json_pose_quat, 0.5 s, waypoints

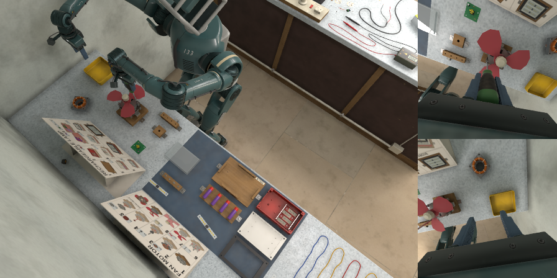R 471 -323 295, 1 0 -100, 18 -98 0, 56. L 389 -51 250, 0 0 -100, 33 -94 0, 29. Base. Camera 599 780 1422, -25 -31 -92, -77 64 0
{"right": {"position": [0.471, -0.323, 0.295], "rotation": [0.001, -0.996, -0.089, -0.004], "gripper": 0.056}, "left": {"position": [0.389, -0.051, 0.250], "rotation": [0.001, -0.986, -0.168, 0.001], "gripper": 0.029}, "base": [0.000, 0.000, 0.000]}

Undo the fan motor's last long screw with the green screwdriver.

{"right": {"position": [0.472, -0.323, 0.295]}, "left": {"position": [0.388, -0.050, 0.248], "rotation": [0.001, -0.880, -0.475, -0.001], "gripper": 0.001}}
